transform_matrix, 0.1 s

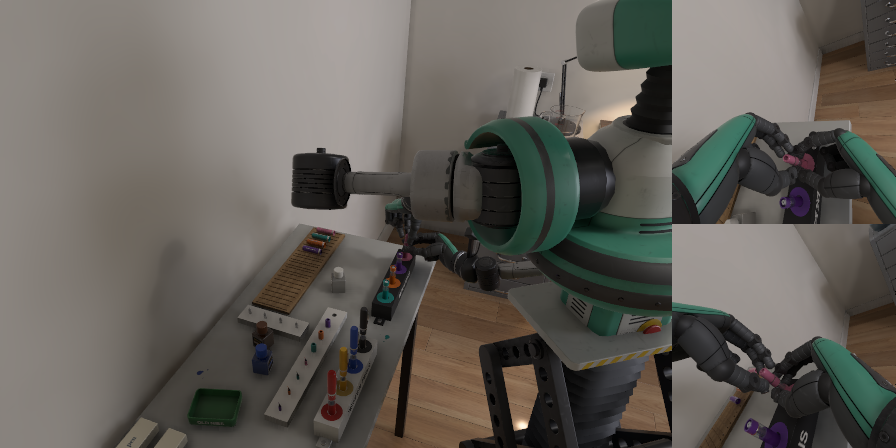R 467 163 73, 45 87 -21, 89 -46 1, 7, tips 16 34 124, 26 54 125, 8 56 125, -11 43 56, -22 41 51. L 464 168 110, -1 -1 -100, -100 -2 1, 20, tips 15 -29 124, 24 -64 125, 6 -64 125, -10 -40 66, -21 -39 59. Base. Camera -552 607 840, 82 -20 -54, -24 -97 0
right matrix: 0.091 0.890 0.446 0.467 0.193 -0.456 0.869 0.163 0.977 0.007 -0.213 0.073; gripper: 0.007; thumb: 0.016 0.034 0.124; index: 0.026 0.054 0.125; middle: 0.008 0.056 0.125; ring: -0.011 0.043 0.056; little: -0.022 0.041 0.051
left matrix: 0.022 -1.000 -0.014 0.464 -1.000 -0.022 -0.010 0.168 0.009 0.014 -1.000 0.110; gripper: 0.020; thumb: 0.015 -0.029 0.124; index: 0.024 -0.064 0.125; middle: 0.006 -0.064 0.125; ring: -0.010 -0.040 0.066; little: -0.021 -0.039 0.059
base: 0.000 0.000 0.000

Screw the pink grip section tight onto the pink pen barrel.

right matrix: 0.089 0.890 0.447 0.467 0.191 -0.455 0.870 0.163 0.978 0.008 -0.210 0.074; gripper: 0.000; thumb: 0.020 0.062 0.112; index: 0.019 0.035 0.116; middle: 0.006 0.047 0.120; little: -0.021 0.041 0.052
left matrix: 0.519 -0.855 -0.016 0.463 -0.855 -0.519 -0.006 0.166 -0.003 0.017 -1.000 0.110; gripper: 0.021; thumb: 0.015 -0.029 0.125; middle: 0.006 -0.064 0.126
